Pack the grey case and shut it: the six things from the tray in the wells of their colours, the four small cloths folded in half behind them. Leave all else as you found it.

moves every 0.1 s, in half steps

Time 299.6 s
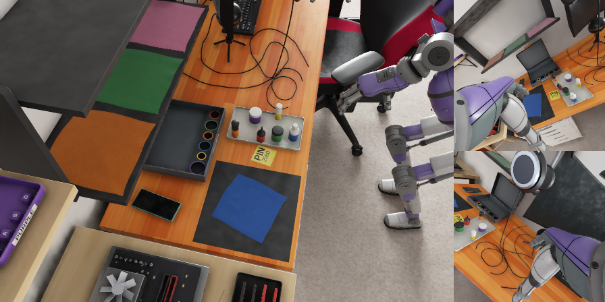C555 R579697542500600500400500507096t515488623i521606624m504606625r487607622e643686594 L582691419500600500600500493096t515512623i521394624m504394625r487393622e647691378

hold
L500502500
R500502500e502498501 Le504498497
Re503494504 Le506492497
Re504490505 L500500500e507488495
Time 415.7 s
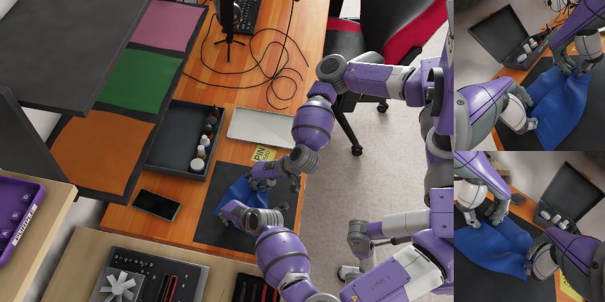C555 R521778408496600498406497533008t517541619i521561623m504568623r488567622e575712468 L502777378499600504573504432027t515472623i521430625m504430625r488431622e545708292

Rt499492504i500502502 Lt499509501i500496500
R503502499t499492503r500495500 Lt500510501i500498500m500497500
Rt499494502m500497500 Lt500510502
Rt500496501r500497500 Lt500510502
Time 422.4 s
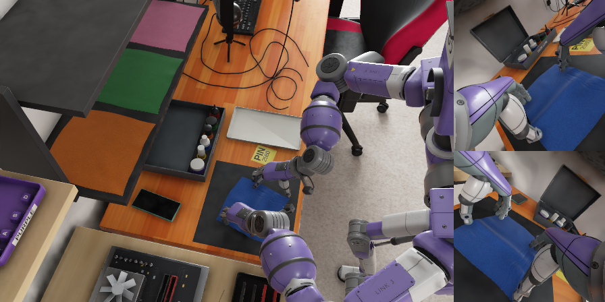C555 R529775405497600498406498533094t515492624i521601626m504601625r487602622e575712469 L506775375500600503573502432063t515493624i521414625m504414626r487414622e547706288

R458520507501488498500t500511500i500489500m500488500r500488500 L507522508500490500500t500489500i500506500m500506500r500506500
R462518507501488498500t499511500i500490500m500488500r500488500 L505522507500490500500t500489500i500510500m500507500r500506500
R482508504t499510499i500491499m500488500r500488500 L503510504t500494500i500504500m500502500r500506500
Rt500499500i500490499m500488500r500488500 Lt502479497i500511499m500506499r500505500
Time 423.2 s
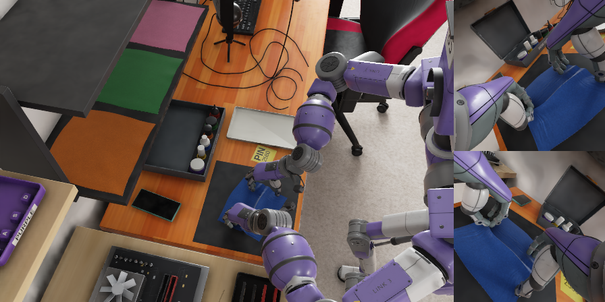C555 R522777406498600498404498527063t515500624i521577625m504579625r488579622e574711469 L507778376500600503577502436000t517450615i521442621m505432623r487428622e547710289

Rt503548492i499483497m500493498r500499500 Lt499509506i500500502m500506501r500510500
Rt503545490i499482496m500490498r500497500 Lt499511506i500499502r500507500
Rt503535488i499481495m501485498r500492500 Lt499512505i500497501m499500501r500503500
Rt501511496m500486498r500487500 Lt499514504i500492501m499496501r500496500
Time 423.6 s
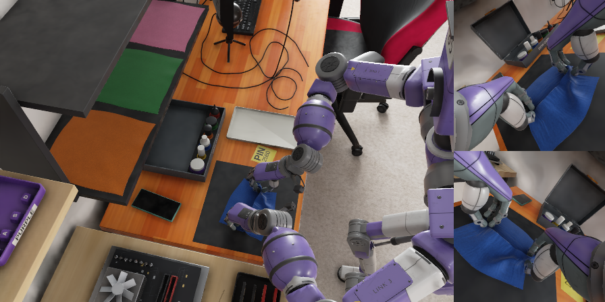C555 R523778406498600498404498527004t517546617i520560622m504570623r488576622e574711469 L507778376500600503577502436005t516460621i521441624m505437623r487437622e547710289

Rt500498502i500494499m500491500r500486500 L501502498t499518504i500488502m499491502r500491500
Rt499493504i501496500m500496501r500488500 Lt499518503i500489502m500491502r500491500
Rt499491504i501497500r500492500 Lt499518503i500493501m500492502
Rt499491504i500499501m500498501r500495500 Lt499516501i500496500m500494501
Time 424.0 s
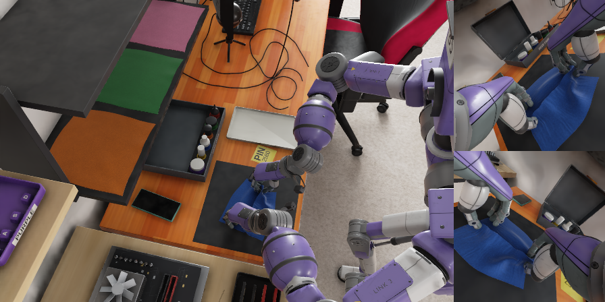C555 R523778406498600498404498527004t516540620i521557623m504562624r487560622e574711469 L507777376500600503577502436027t516472623i521430625m504430625r487428622e547709289

Rt499493503m500499501r500496500 Lt499514501i500497500m500495501
Rt499494502i500502502 Lt499513501i500499500m500496501
Rr500498500 Lt499511501
Ri500500501m500499501r500498500 Lt499508501i500501500m500498500r500502500
Rt500496501i500501500m500500501r500501500 Lt500497500i500503500m500501500r500505500
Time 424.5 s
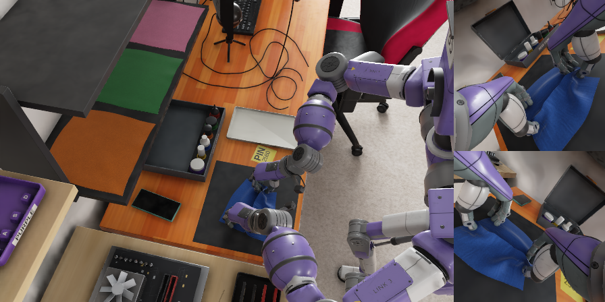C555 R523777406497600498404498527011t515534623i521559625m504561625r487556622e574711469 L507777376500600503577502436038t515480624i521427625m504427625r487428622e547709289

Rt500493501i500506500m500504500r500508500 Lt501485498i500508499m500505499
Rt500491501i500511500m500508500r500508499 Lt502475494i499513497m500508498
Rt500491501i500510500m500509500r500512500 Lt502473492i499513496m500509497r500502500
R500504500t500490501m500508501r500509500 Lt502482495i500508498m500507499r500504500
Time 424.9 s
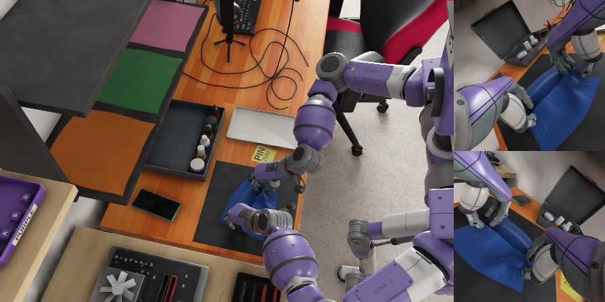C555 R523777406497600498404498527022t515530623i521568625m504567624r487564621e574711469 L507778376500600503577502436008t516459620i520440623m504433623r487433622e547709289

Rt500490501m500506501 Lt500500501i500501500m500504500r500505500
Rt500490502m500505501 Lt499509504i500497502m500502501
Rt499494502m500503501r500499500 Lt499509504m500502501r500504500
Rt500501500i500499500m500500501r500495500 Lt499507503i500497502m500501501r500501500
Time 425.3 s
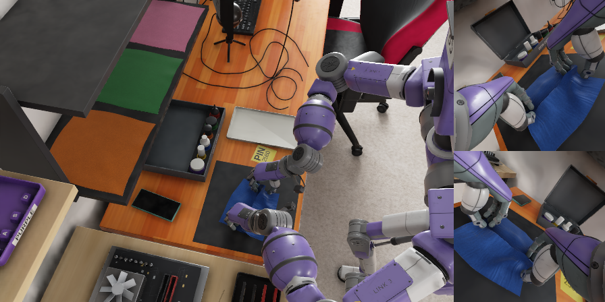C555 R523777406497600498404498527030t515526624i521570625m504572625r487570622e574711469 L507777376500600503577502436009t516461621i520440624m504435624r487438622e547710289

Rt501509498i500495499m500497499 Lt499509503i501496501m500499501r500497500
Rt501516495i500491498m500494498 Lt499512503i501494501m500497501r500493500
Rt501516496 Lt499512502i501494501m500496501
Rt501509498r500499500 Lt499513502r500496500
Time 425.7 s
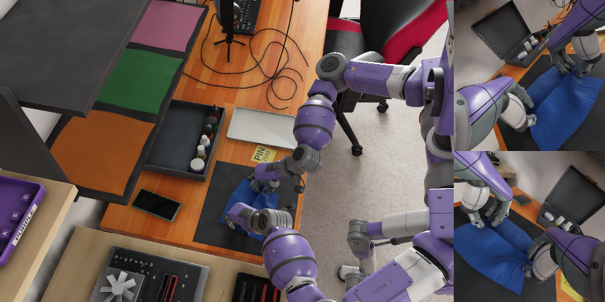C555 R523778406498600498404498527011t516539620i521562623m504568624r487566622e574711469 L507777376500600503577502436017t516466623i521434625m504434625r487433622e547709289

Rt500501500i500499500m500497500r500498500 Lt499513502i500498500m500496501
Rt499495502i500502501m500498501 Lt499512502m500496501
Rt499493503r500498500 Lt499512502i500498500m500496501
Rt499493503i500503502r500498500
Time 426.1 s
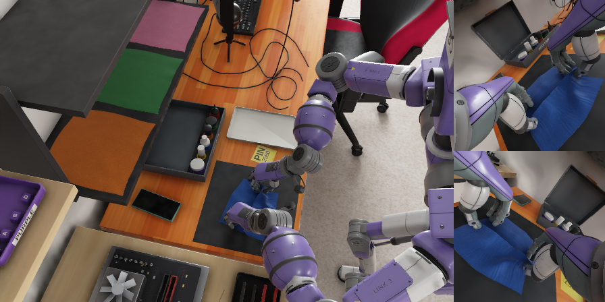C555 R523777406497600498404498527012t516538622i521563624m504567624r487564622e574711469 L507777376500600503577502436025t515472624i521432625m504432625r487431622e547709289

Rt500495502i500502501r500498500 Lt499511501
Rr500498500 Lt499511501
Rt500496501r500498500 Lt499511501
Lt500509501
Lt500498500i500502500m500501500r500505500
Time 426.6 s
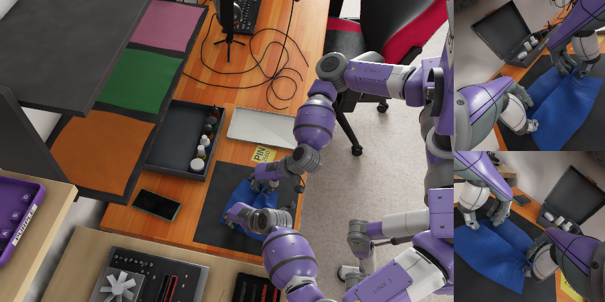C555 R523777406497600498404498527015t515535623i521565625m504566625r487561622e574711469 L507777376500600503577502436029t515475624i521431625m504431625r487431622e547709289

Rt500496501 Lt501492498i499505499m500503499
Rr500501500 Lt502481495i499510497m500505498
Rt500494501i500501500r500503500 Lt503471490i499515495m500509497
Rt500495501i500499500m500497500r500504500 Lt503470488i500515495m500510497r500501500
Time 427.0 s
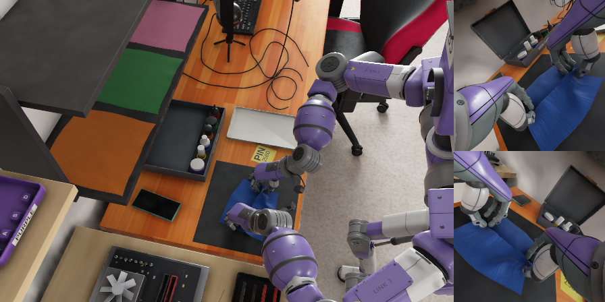C555 R523777406497600498404498527017t515534623i521565625m504566625r487562622e574711469 L507778376500600503577502436000t517454618i520443622m504436623r487436622e547709289

Rt500500501m500500501r500500499 Li500511496m500509497r500502500
Rt500506499i500496499m500499500r500499500 L500500500t501490496i500509497m500506499r500504500
Rt501511497i500494498m500497499r500498500 Lt499520508i500494503m500496504r500502500
Rt501515494i500491497m500495498r500498500 Lt499518507i500495503m500496504r500500499
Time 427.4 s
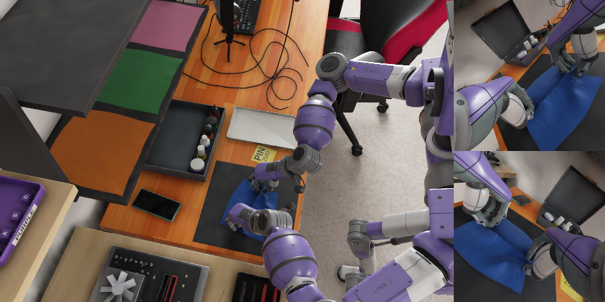C555 R523777406497600499404498527007t516541622i521560624m504566625r487562621e574711469 L507778376500600503577502436000t516457621i521442623m504441623r487439622e547710289

Rt502514495i500492498m500494498 Lt499511505m500496502r500502500
Rr500499500 Lt500498501i500501500m500499501r500503500
Rt502514494i499491497m500494499 Lt501491498i500505498m500501500
Rt503524487i499484494m501491497r500498500 Lt502480491i499512495m500506498
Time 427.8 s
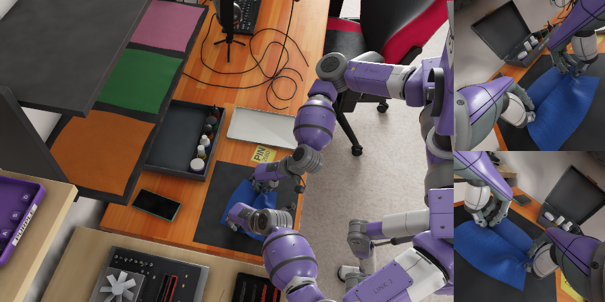C555 R523778406498600498404498527001t516544621i521559624m504562624r488561621e574711469 L507777376500600503577502436000t516456622i521442624m504440625r487442622e547709289

Rt504525486i499483493 Lt504469483i499518493m501510496r500502500
Rm500492497r500498500 Lt504475485
Rt504526486i500482493r500498500 Lt504479487
Rm500492497 Lt505479488i499517493m500506498r500502500
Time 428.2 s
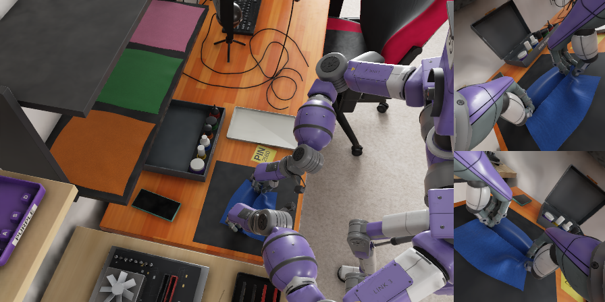C555 R523778406498600498404498527000t516545621i522559624m504560623r488558621e575711469 L507778376500600503577502436000t515448618i521443624m505445623r487443622e547709289

Rt504526485i499481492 Lt500511506i500499502m499499503r500504500
Rt503527485i497480492m501491497r500498500 Lt500509506i501501502m499500503r500505500
Lt501506505i501502501m500502502r500506500
Lt501502502i500505500m500504501r500506500
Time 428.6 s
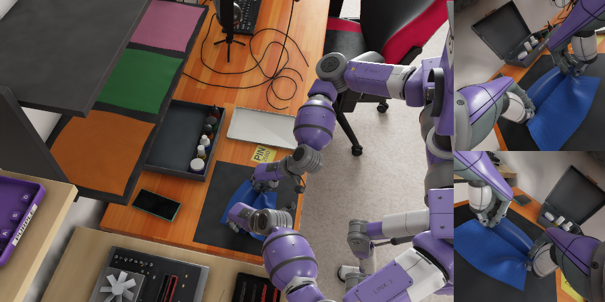C555 R523777406498600498404498527000t515545621i518559624m504559624r488556621e574711469 L507777376500600503577502436000t515453623i521443626m504447625r487449622e547709289

R499502502i501479491m500491496 Lt500500501i500507499m500505500r500505500
Rt505528484 Lt500499501m500505500
Li500508498m500506499
L502506496i499508498m500501499
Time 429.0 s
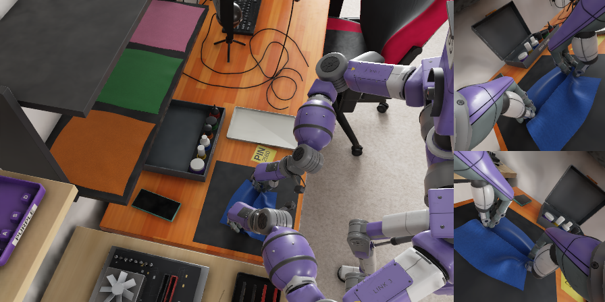C555 R523777406498600498404498527000t514545621i516559624m504559624r488556621e574711469 L506777377500600503577503436000t515455625i522446627m504449627r487453622e547709289

Lt502484494i498514496m501508497
Lt504470485i497522491m501512494
Lt506461477i497527486m502516492
Li497528486
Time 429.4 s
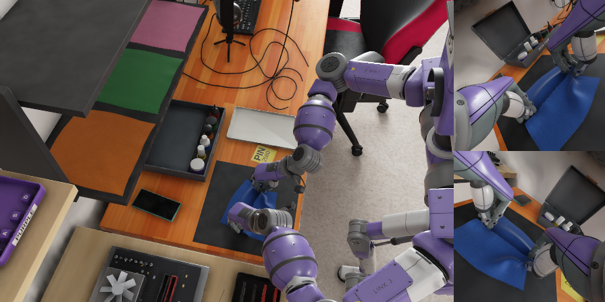C555 R523777406498600498404498527000t514545621i516559624m504559624r488556621e574711469 L507777376500600503577502436000t513448623i522449626m502452625r487453622e547709289

Lt507465479
Lt507467480
Lm503513493
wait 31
L503498499
L503492499
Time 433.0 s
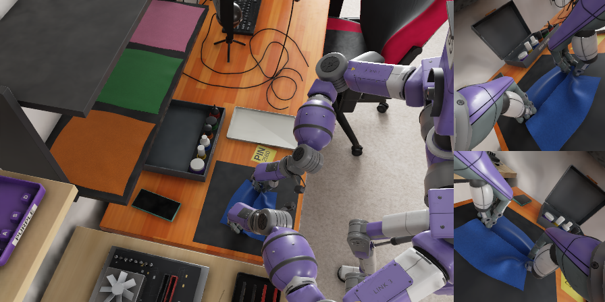C555 R523777406498600498404498527000t514545621i516559624m504559624r488556621e574711469 L507777376500600503577502436000t514448623i522450626m503451626r487453622e547709289

L500492500
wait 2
R500500500 L500500500
hold
Lt501509502i499500500m500498500r500496500
